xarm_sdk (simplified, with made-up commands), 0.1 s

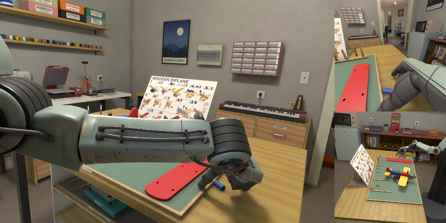R 71 -619 32, 59 -3 -81, -5 -100 0, 69, tips 20 -3 150, 20 119 150, 8 52 90, -13 48 80. Base. Camera -340 -254 332, 89 -41 -22, -40 -91 5
arm.set_servo_cartesian([71.4, -618.8, 32.2, -179.7, -36.1, -3.2])
arm.set_gripper_position(509)
arm.move_thumb(19.6, -2.5, 150.3)
arm.move_index(19.6, 118.8, 150.4)
arm.move_middle(8.1, 52.4, 89.7)
arm.move_ring(-13.3, 48.4, 80.0)
base.move(0.0, 0.0, 0.0)

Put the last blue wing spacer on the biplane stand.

arm.set_servo_cartesian([71.6, -618.8, 32.2, -179.8, -36.1, -3.2])
arm.set_gripper_position(607)
arm.move_thumb(19.6, -12.3, 147.4)
arm.move_index(19.5, 124.2, 148.8)
arm.move_middle(8.1, 52.5, 89.3)
arm.move_ring(-13.4, 48.4, 80.1)
base.move(0.2, 0.0, 0.0)
